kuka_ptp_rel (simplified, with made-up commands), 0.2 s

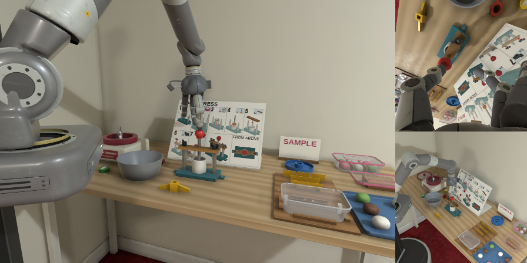R joints -15 29 36 101 -43 64 -42, 479 364 205, 9 -2 -100, 6 100 -1, 64, tips 0 -47 178, 30 124 157, 0 40 178, -30 124 157. Torso joints 779. Base. Camera 252 -490 355, 25 94 -21, 97 -26 1

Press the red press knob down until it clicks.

PTP_REL {A1 0.70, A2 -1.28, A3 0.56, A4 -0.01, A5 0.76, A6 0.79, A7 -1.12}
GRIP(62.5)
SET_thumb({thumb_x 0.0, thumb_y 4.4, thumb_z -2.1})
